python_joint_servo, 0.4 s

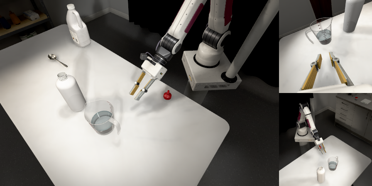R joints -34 19 128 -9 -15 11, 500 336 113, 60 45 -66, 56 -83 -6, 32. Camera 500 797 691, -2 -63 -78, -100 5 -1
arm.servo_j([-0.590, 0.325, 2.233, -0.165, -0.264, 0.198])
arm.gripper.move(0.032)

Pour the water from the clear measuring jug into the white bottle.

arm.servo_j([-0.619, 0.466, 2.199, -0.315, -0.632, 0.205])
